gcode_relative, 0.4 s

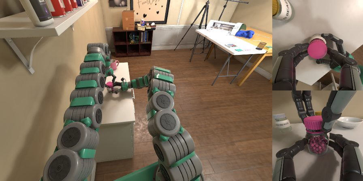R 764 -75 32, 24 95 -17, 97 -25 -1, 52, tips 0 -34 145, 12 34 146, -12 34 146. L 765 -70 87, 0 0 -100, 35 -94 0, 42, tips 0 30 145, 12 -29 146, -12 -28 147. Camera 28 -28 677, 68 -25 -68, -34 -94 0

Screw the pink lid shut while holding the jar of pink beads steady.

T1 G91 G1 X0.0 Y0.1 Z0.0 A0.0 B0.0 C0.0 S37.1
T2 G91 G1 X0.2 Y0.3 Z-0.5 A0.1 B0.0 C-15.4 S26.3
T2 M100 (thumb) 0.0 -9.3 -7.2
T2 M100 (index) 0.0 7.7 -4.3
T2 M100 (middle) 0.0 8.3 -4.3
